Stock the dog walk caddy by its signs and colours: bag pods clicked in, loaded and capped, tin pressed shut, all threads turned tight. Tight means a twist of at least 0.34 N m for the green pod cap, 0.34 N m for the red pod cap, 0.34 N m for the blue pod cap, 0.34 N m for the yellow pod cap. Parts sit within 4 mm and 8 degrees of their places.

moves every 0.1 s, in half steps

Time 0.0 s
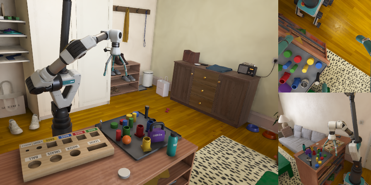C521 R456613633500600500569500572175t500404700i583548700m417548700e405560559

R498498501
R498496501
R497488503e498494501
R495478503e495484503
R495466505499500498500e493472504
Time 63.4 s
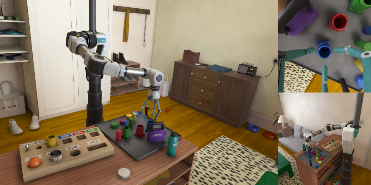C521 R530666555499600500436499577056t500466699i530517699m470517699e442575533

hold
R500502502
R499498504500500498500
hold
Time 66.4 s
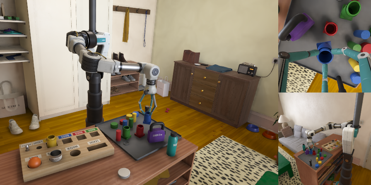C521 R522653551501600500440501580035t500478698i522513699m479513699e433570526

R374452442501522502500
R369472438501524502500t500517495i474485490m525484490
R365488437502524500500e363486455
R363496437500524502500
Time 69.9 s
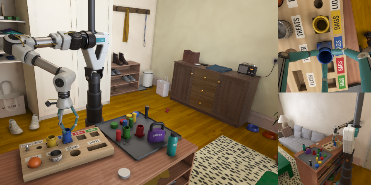C521 R407663495501600502510498600035t500478698i522513699m478513699e330555531

R499510504
R500512502
R500512502
R500512502
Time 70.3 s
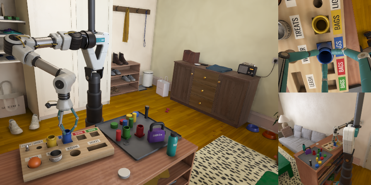C521 R407665495500600502510498599035t500478698i522513699m478513699e331555531

R501510504
R501510504
R501510504
R500510502
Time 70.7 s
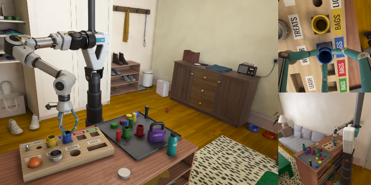C521 R407668495500600502510498599035t500478698i522513699m478513699e331556530

R500510502t500516496
hold
hold
hold
R500506502
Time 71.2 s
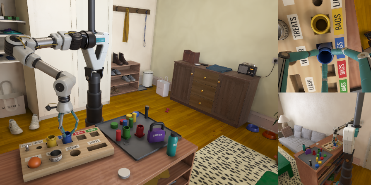C521 R407669495500600502510498599036t500477699i521513699m478513699e332556530

R500510502
R499516504
R501520502
R501524502
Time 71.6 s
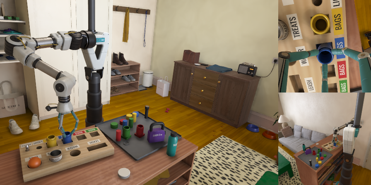C521 R407669495500600501510499599035t500478698i522513699m479513699e332556530

R500528502t500519494i475485491m524485491
hold
hold
R500518502
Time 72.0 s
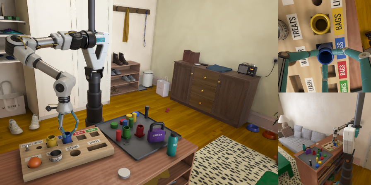C521 R407670495501600501510499599035t500478698i522514698m479513698e332557529

R500510502
R500500502
R500494502
R500494502
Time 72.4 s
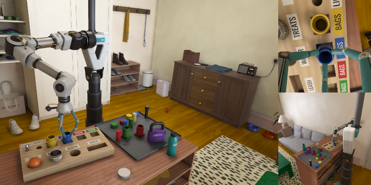C521 R407669495500600502510498599035t500478698i522514698m479513698e332557530

hold
hold
hold
R501496502t500509497i487492496m513492496
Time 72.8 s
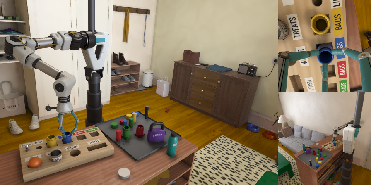C521 R407669495500600502510498599036t500478698i522514698m479513698e332556530

R501494502t500499500i499500500m500500501
R501492502i501500500m499500500
R500490502t500499500i501501500m499500500
R499484504t500498500i501501500m499500499
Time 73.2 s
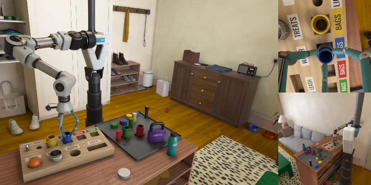C521 R407669495500600502510498599041t500476698i525515699m477514699e332556530

R503474505t500500499i499499500m500500499
R516460510t500494500i504502500m495503500
R535450518t500492501i505502500
R565448530t500492502m495502501
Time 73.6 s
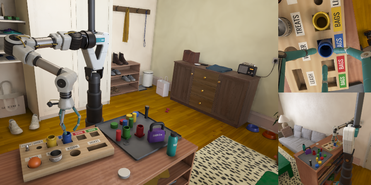C521 R410663496501600502510498599052t500469699i528517699m472517699e331556530

R593456542
R616466550
R626478556t500499500e578522455
R630486557498500500500
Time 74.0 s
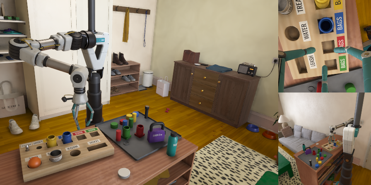C521 R426658502500600502510498599055t500466700i529517699m471517699e341559525

R632490558
R630494557
R632496558
R632496558
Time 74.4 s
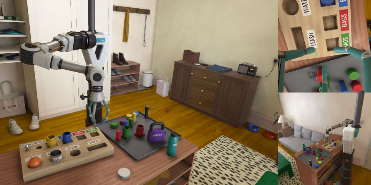C521 R450657512500600501510499599055t500466700i529517699m471517699e358563518

R634496560e623520475
R632496560
R632496560
R632496558
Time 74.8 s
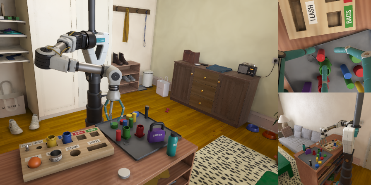C521 R472657521500600501510499599055t500466700i529517699m471517699e379566514

R632496558498500500500
R632498558
R632502560e633512519
R630510559
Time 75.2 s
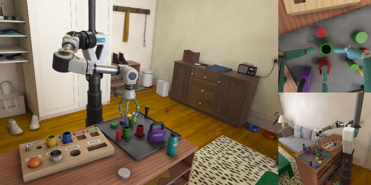C521 R491657529500600500510500599055t500466700i529517699m471517699e401570515

R625518556
R606532547
R584542538
R552544524
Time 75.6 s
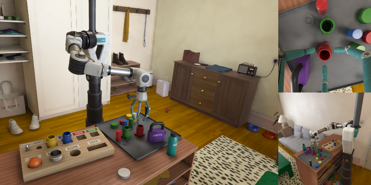C521 R510663537500600500510500599055t500466700i529517699m471517699e420573521

R525536514
R509522506
hold
hold
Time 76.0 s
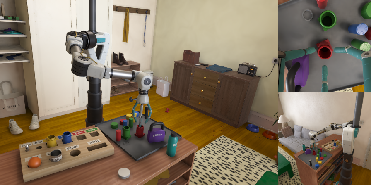C521 R512667538500600500510500599055t500466700i529517699m471517699e423576523

hold
hold
R498508501
R498520501
R498528501
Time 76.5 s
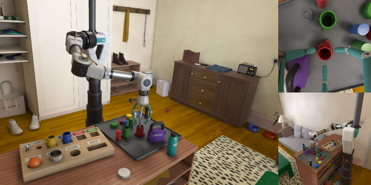C521 R512669538500600500510500599055t500466700i529517699m471517699e423577523

R498530501t500503500i499499500m502499500
R500522502t500505500i497498500m504498500
Rt500505500m504498500
R499504504t500505500i497498500m504498500
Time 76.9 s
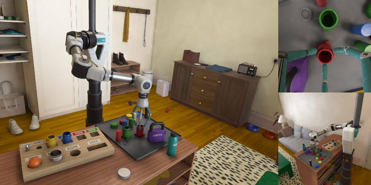C521 R512673537500600500510500599047t500471700i527516699m475515699e423579524

Rt500505500i497498500m504498500
Rt500505500i497498500m504497500
Rt500505500i497498500m504497500
Rt500500499i497498500m499500500
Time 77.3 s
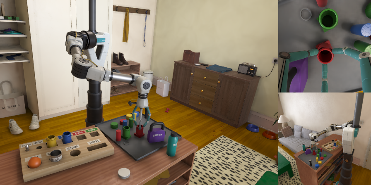C521 R512673538500600500510500599040t500475700i524514699m477513700e423579524

Rt500505498i495497499m506496498
R501492502t500513496i485491495m516490494
R500482502t500520494i478487492m525486491
R500460502t500521494i475485491m526485491
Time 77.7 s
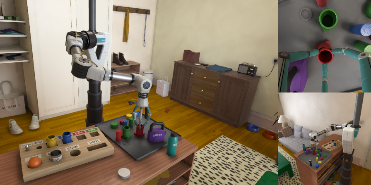C521 R512672538500600500510500599036t500477698i523513699m479513699e423579523

R494434501t500513497i483490495m518490495e491466488
R482408496500502500500e478454480
R463388489500504500500m518489494e459444472
R439388481500506502500t500514496i482489494m519488493e436444466
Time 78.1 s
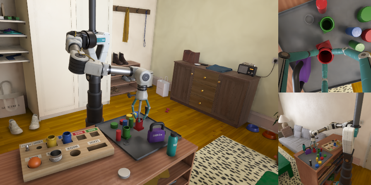C521 R509657536501600500511500599036t500477699i523514699m479513699e420572521

R412400471500508502500t500516495i479487493m522487492
R389426464500510502500t500519495i477486492m525485491
R374452458500512500500t500519494i475485491m526485490
R367476454500512500500
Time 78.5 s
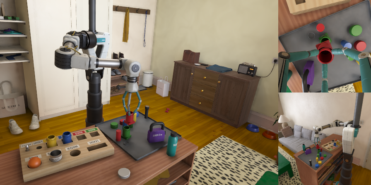C521 R491646530501600500517500599036t500478698i522513699m479513699e403565515

R363496453500512502500
R361506453501512502500
R363510453501514502500t500516496i479487493m522487492
R363512455500514502500t500512497i483489495m518489494e360484510
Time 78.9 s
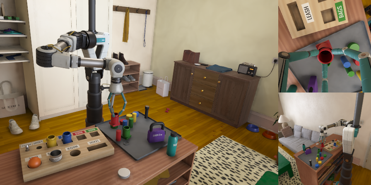C521 R472647523500600500523500597036t500478698i522514699m479513699e381564513

R363514455500514502500e360482519
R363514455500512502500e365478526
R363516455500512502500
R365520454500512502500
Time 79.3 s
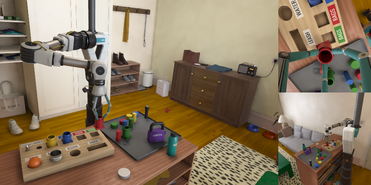C521 R447650514500600500531500595036t500477699i523513699m479513699e359561517

R367528454500512502500
R380536460500512500500
R401544466500510500500
R429546477
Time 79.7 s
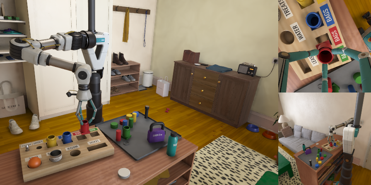C521 R428656507500600500537500593036t500477699i523513699m479513699e342559524

R462542489
R482532498
Ri482490494
hold
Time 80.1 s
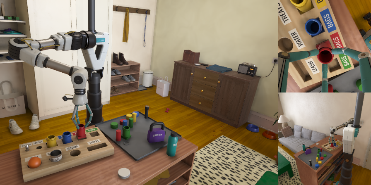C521 R424662506500600500537500593036t500477699i523514699m479513699e340559525

hold
R501498502
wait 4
R501496502
hold
hold
R500498502500498498500
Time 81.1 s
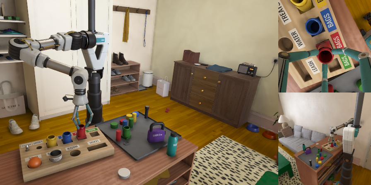C521 R425662506500600500537500593036t500477699i523514699m479513699e340559525

R501500502500494498500
R500504502502492499500
R500508502
R500510502
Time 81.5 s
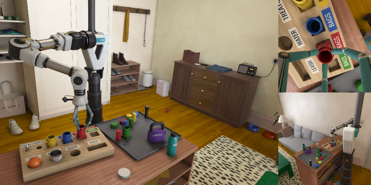C521 R425663506501600501534499594036t500477699i523514699m479513699e340559525

R500510502
R501510502
R501510504
R501512504
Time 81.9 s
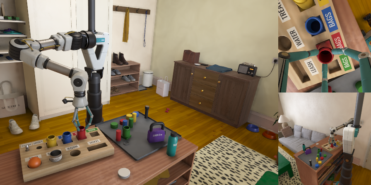C521 R425665506500600501534499594036t500477699i523514699m479513699e341560525

R499512504
R500512502
R500512502
R500510502
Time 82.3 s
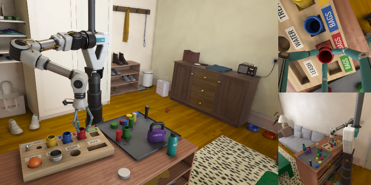C521 R425667506500600501534499594036t500477699i523514699m479513699e341560524

R500510502
hold
hold
R501500504
